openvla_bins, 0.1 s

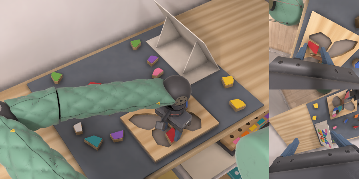R 353 -321 1169, 0 67 75, -89 35 -31, 110. L 119 141 1260, 0 66 75, -70 -53 47, 46. Camera 1092, 0 -66 -75

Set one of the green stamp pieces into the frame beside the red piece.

128 128 128 128 128 128 255 115 119 131 128 117 116 124
